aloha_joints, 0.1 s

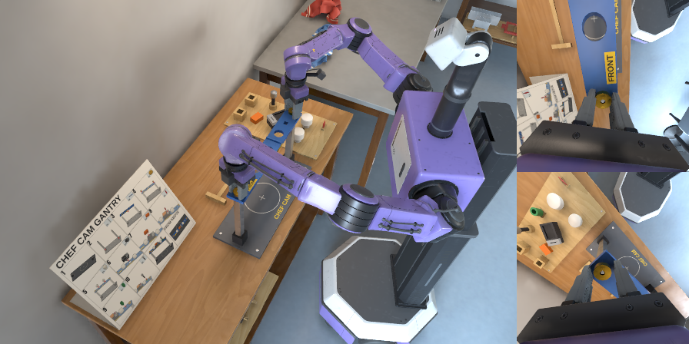R joints 109 53 91 109 61 126 159, 456 -201 249, 0 0 -100, -55 83 0, 40. L joints 122 21 59 67 91 105 -126, 600 151 249, 0 0 -100, -78 62 0, 27. Torso joints 688. Camera 487 899 1269, 5 -63 -78, -100 -9 1
[2.133, 0.371, 1.024, 1.161, 1.592, 1.838, -2.198, 0.29, 1.897, 0.933, 1.580, 1.909, 1.072, 2.201, 2.782, 0.43, 0.688]

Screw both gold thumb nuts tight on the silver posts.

[2.135, 0.372, 1.025, 1.165, 1.593, 1.839, -2.214, 0.00, 1.933, 0.932, 1.538, 1.909, 1.104, 2.171, 2.412, 0.43, 0.688]
